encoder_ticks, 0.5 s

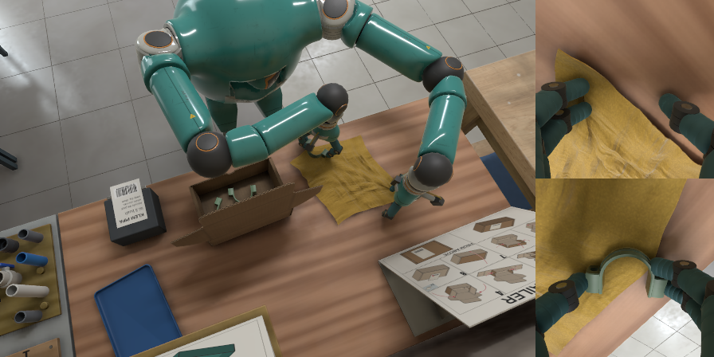R joints 130 26 -79 103 -83 85 65, 369 106 802, 2 0 -100, -76 -65 -1, 58, tips 0 -40 145, 12 29 146, -12 41 147. L joints 101 64 -54 87 -95 101 -5, 588 240 797, -1 1 -100, 64 -77 -1, 60, tips 0 39 146, 12 -38 147, -12 -38 147. Torso joints 305. Base. Camera 715 -179 1646, -33 13 -93, 33 94 1
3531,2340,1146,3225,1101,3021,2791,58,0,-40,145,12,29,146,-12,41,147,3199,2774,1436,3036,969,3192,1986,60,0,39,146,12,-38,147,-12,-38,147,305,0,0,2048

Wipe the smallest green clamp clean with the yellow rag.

3552,2275,1157,3039,1122,3051,2676,43,0,-5,136,12,11,141,-12,13,141,3177,2779,1437,3038,966,3165,1977,64,0,40,146,12,-45,148,-12,-35,148,304,0,0,2048
